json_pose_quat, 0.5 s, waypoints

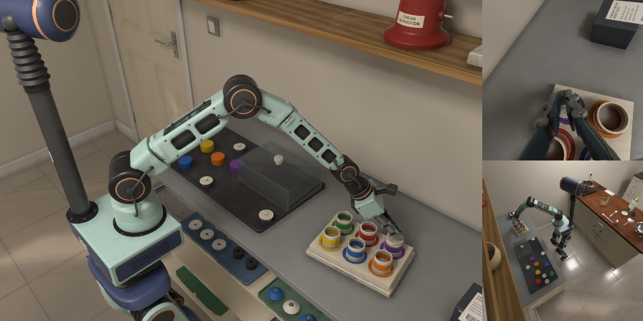R 599 -471 926, 39 -47 -79, -78 -63 -1, 11. Base. Camera -310 -869 1865, 52 62 -59, 75 -66 -5
{"arm": {"position": [0.599, -0.471, 0.926], "rotation": [0.132, 0.854, -0.410, 0.292], "gripper": 0.011}, "base": [0.000, 0.000, 0.000]}

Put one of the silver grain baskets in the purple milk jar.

{"arm": {"position": [0.599, -0.471, 0.924], "rotation": [0.138, 0.856, -0.407, 0.288], "gripper": 0.026}}
